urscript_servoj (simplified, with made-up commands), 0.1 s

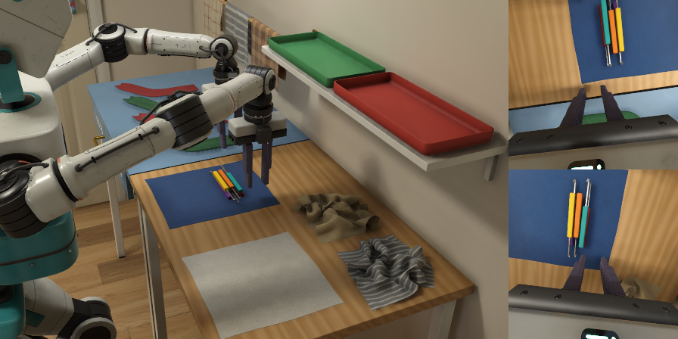R joints 110 2 -116 53 -58 83 -46, 571 -39 836, -1 1 -100, 100 0 -1, 32. L joints 105 27 -105 62 -67 84 -57, 587 176 835, 0 -15 -99, -100 0 0, 34. Torso joints 197. Base. Camera 96 -1138 1554, 34 80 -50, 92 -39 0
right: servoj([1.9172, 0.0436, -2.0274, 0.9223, -1.0175, 1.4522, -0.8065])
right: rq_move(191)
left: servoj([1.8336, 0.4665, -1.8399, 1.0846, -1.1679, 1.4722, -0.9960])
left: rq_move(187)
set_torso([0.197])
set_base([0.000, 0.000, 0.0000])

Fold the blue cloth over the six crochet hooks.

right: servoj([1.8981, 0.0623, -2.0331, 0.8812, -1.0306, 1.4601, -0.8590])
left: servoj([1.8422, 0.3601, -1.8810, 1.0469, -1.2185, 1.5001, -0.9348])
set_base([0.000, 0.000, -0.0004])
